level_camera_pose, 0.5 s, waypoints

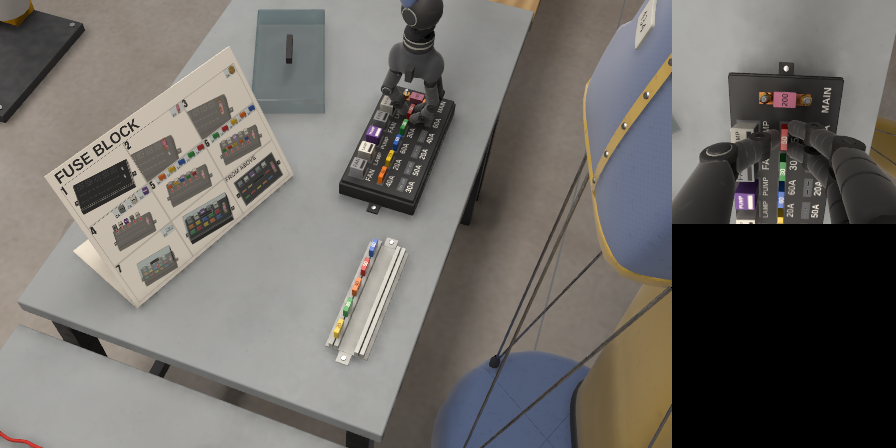R 159 1183 1141, 0 100 0, 93 0 -38, 7, tips 0 -15 177, 15 14 179, -15 14 178. Base. Camera 1251, 0 81 58, 100 0 0
R540796535500600500593500462007t500500500i500500500m500500500 B500500500

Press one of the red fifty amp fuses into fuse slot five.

R540793535500600500593500462012t500498499i500502499m500502500
